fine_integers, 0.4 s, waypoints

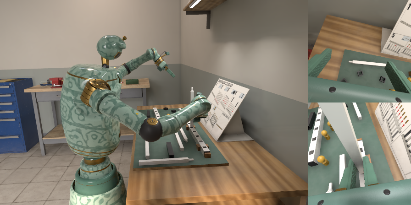R 567 -72 92, 0 83 -56, 100 0 0, 15. L 515 377 285, 68 0 -73, 0 -100 0, 110. Base. Camera 323 -1177 455, 3 97 -23, 100 -4 -3
56657,-7173,9167,-16295,-16385,-8648,1501,51528,37701,28468,-29190,23,-11543,11000,0,0,0

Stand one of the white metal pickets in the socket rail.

56638,-7100,8074,-16212,-16440,-8599,0,51520,37703,28466,-29191,23,-11543,11000,1,-2,0
